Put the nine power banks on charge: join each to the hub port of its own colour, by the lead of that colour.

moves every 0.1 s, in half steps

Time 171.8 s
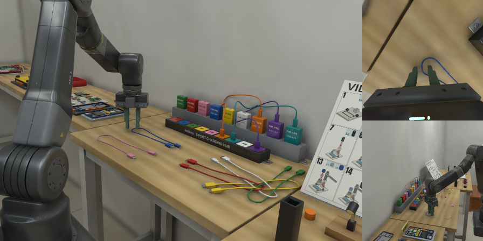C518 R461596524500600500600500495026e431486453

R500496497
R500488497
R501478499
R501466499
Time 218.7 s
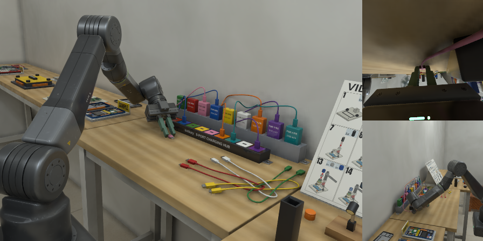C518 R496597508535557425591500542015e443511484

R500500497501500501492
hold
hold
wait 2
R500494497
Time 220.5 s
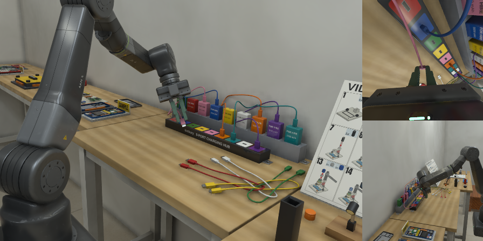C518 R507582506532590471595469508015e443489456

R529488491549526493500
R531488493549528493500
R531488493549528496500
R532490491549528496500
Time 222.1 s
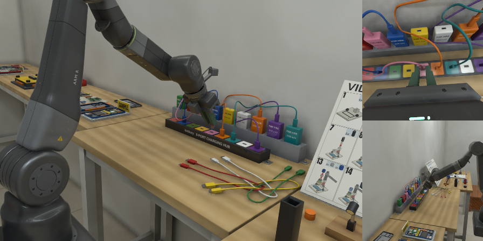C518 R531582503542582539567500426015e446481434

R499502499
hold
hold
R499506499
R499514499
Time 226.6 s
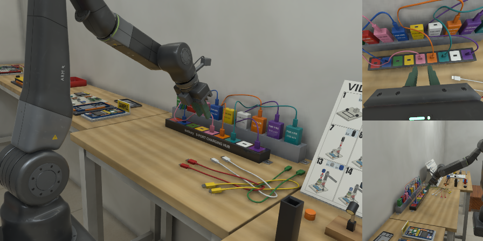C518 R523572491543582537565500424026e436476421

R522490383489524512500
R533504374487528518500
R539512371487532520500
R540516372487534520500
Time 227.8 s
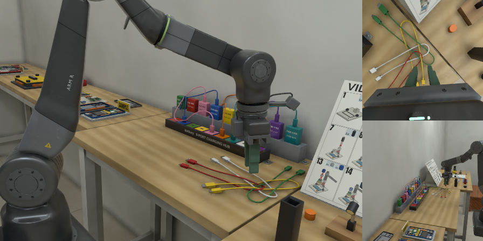C518 R546583414507600501505501400026e460481413

R516532447498514514500
R508526470498508509500
R502516489
R500508497
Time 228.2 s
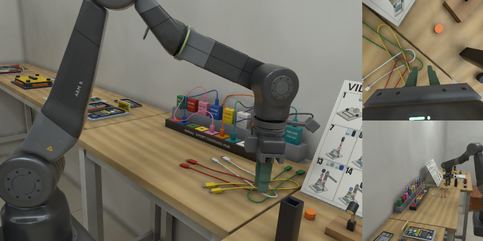C518 R549589406499600500497500400026e469485411

R497504500
hold
hold
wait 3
R497498503
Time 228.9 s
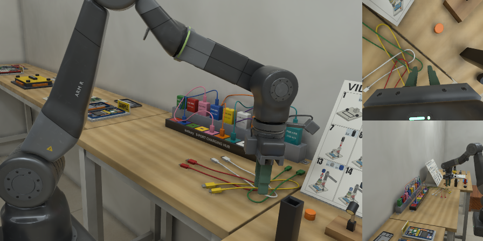C518 R549590406500600500497500400026e469485411

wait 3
R497500500500500500495
hold
hold
R499498501
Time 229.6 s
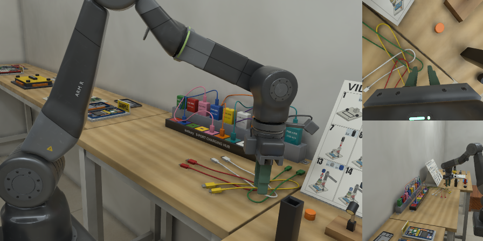C518 R549590406500600500497500400024e469485412

hold
hold
R497502500501506499500
R493512502501518499500
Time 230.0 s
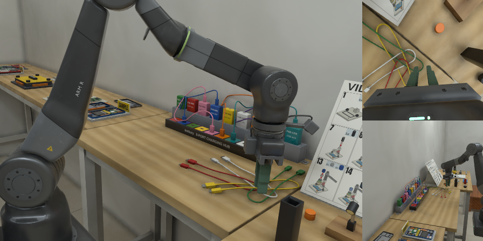C518 R549590406500600500496500400021e469485412

R490522502500526500500
R490526502500522500500
R493526502500514500500
R496524502
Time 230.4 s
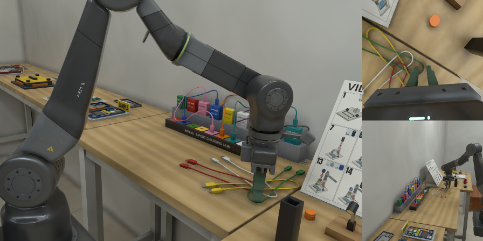C518 R547596407500600500481500402021e470486412

R497520500
R497512500
R497506500
hold
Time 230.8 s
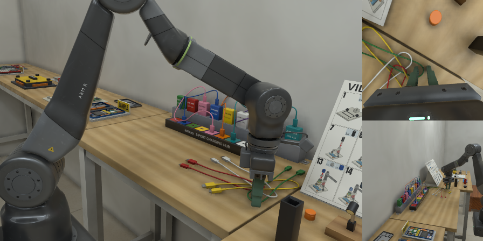C518 R547599407500600500480500402021e472486412

hold
R499502501500500500479
hold
R499500501
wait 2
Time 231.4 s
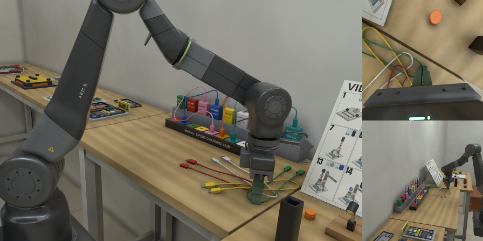C518 R547599407500600500480500402002e472486412

hold
hold
hold
R497482500
R499464501
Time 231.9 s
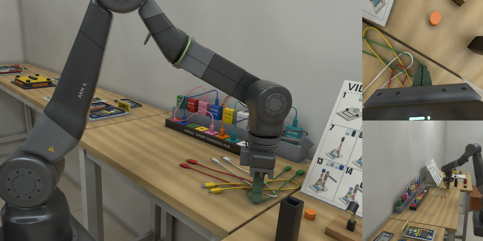C518 R547596407500600500480500402002e471486412

R501446501
R504438504500500497500
R509426508501500490500
R512418511502500483500
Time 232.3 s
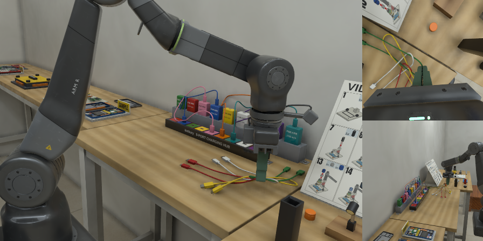C518 R549582408505600501480502402002e465483412

R518410516502500474500
R524406519503500467500
R525400520505500462500
R528396520506500460500
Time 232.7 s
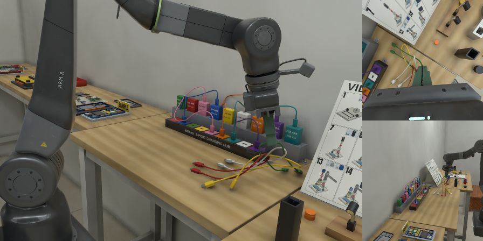C518 R554562412529596503481509402002e451478410

R528396523507500463500
R528398523505500467500
R525400523504500477500
R521402522504500487500
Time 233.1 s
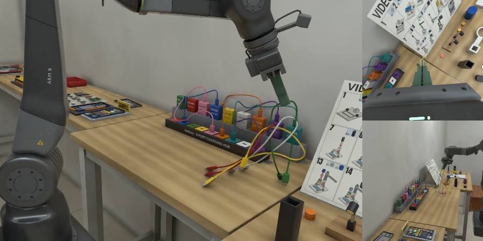C518 R560540417548587507484516403002e441476409

R518410519503498494500
R516416518
R515426516
R512434514
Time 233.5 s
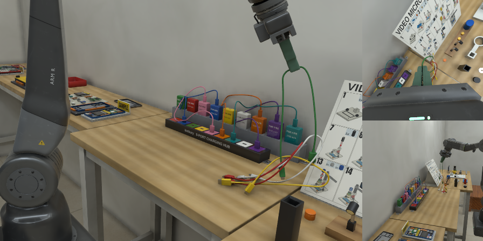C518 R564522420549587508485517403002e443476410

R506444508501500499500
R503456506
R500476503
hold
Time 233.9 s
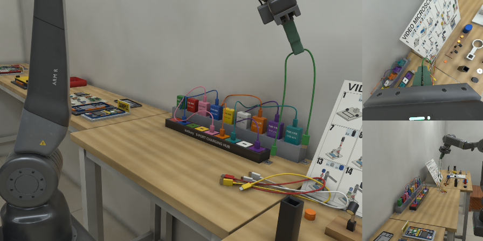C518 R565515421550586508485518403002e444477411

hold
hold
hold
hold
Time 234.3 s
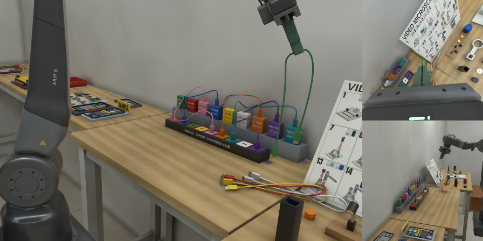C518 R565515421550586508485518403002e444477411

hold
hold
hold
hold
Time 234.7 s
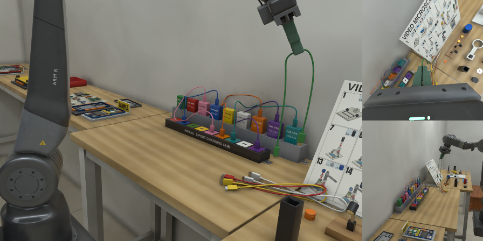C518 R565515421550586508485518403002e444477411

hold
hold
hold
hold
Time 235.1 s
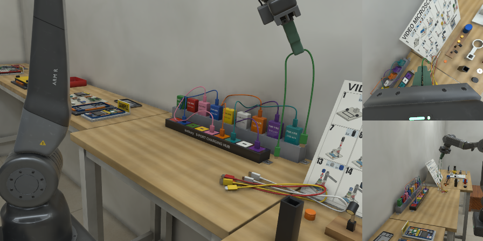C518 R565515421550586508485518403002e444477411

hold
hold
hold
hold
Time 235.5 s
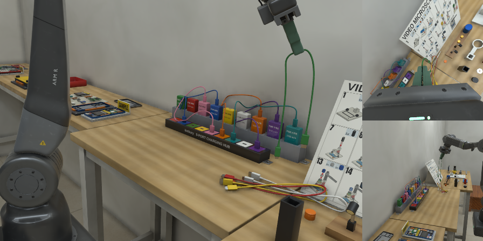C518 R565515421550586508485518403002e444477411

hold
hold
hold
hold
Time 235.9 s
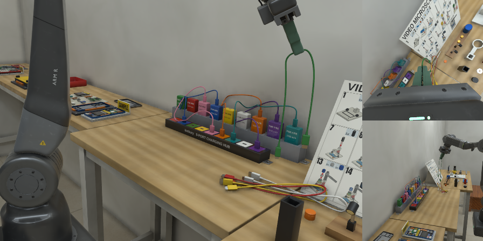C518 R565515421550586508485518403002e444477411

hold
hold
hold
R496498502499496501500
R492498503496492499500
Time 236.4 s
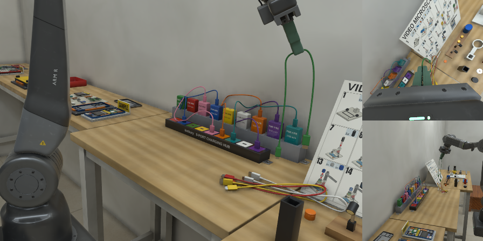C518 R565515422549587509486518403002e445477411

R486498506491484498500
R479498511489476498500
R472498516483466498500
R466498520479458497500
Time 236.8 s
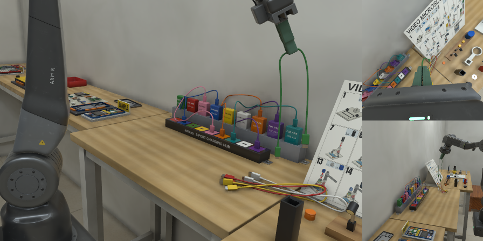C518 R561515424549587509504509400002e441476410

R460498523474448496500
R455498526471442493500
R449498530467434492500
R444498533464426492500
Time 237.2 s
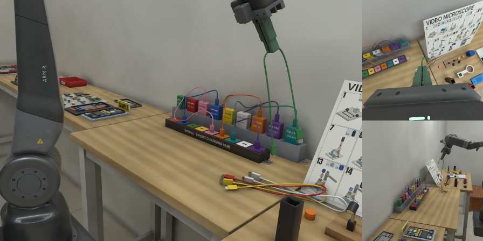C518 R552515429549587512545487412002e433475409

R442498534463422491500
R442500534464422489500
R442498534463422488500
R441498536463420488500
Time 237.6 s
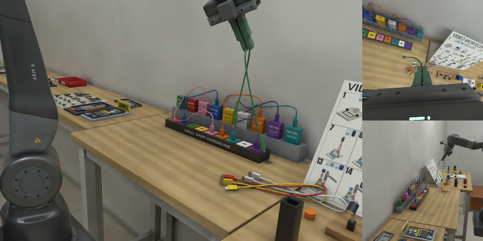C518 R540515437548586515582462458002e423474405

R441500536463420491500
R441502536464422492500
R441500536464420492500
R439500534464418495500
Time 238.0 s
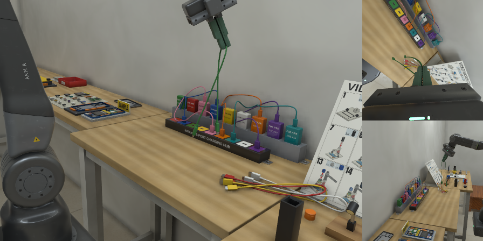C518 R527515444544588519585453522002e416475401

R441500533464418495500
R441500533466420496500
R441500533467418495500
R441502533470416494500
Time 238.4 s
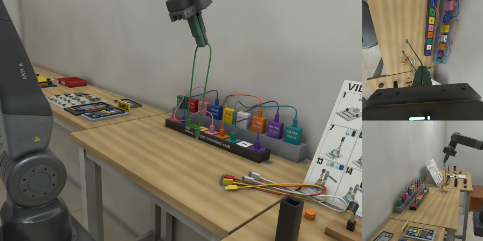C518 R514515452536591519552463577002e413475397

R438502533471416496500
R439502534471416496500
R442504534474418496500
R441510533477424496500
